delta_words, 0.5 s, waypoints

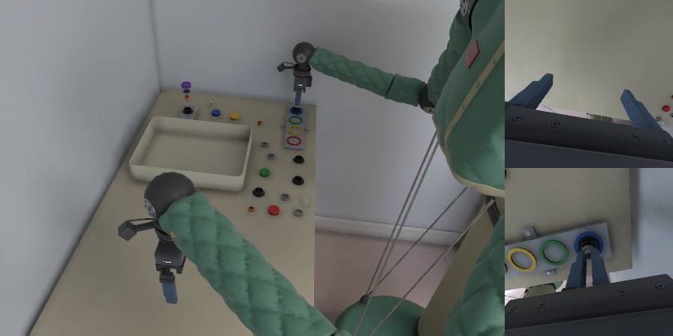R 228 941 1517, 0 100 -1, 12 1 99, 10. L -114 727 516, 0 100 0, 12 0 99, 110. Base. Camera 1803, 3 65 76, 100 -4 0

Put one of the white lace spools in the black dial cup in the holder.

R down 14 close 10 L right 0 B500500500
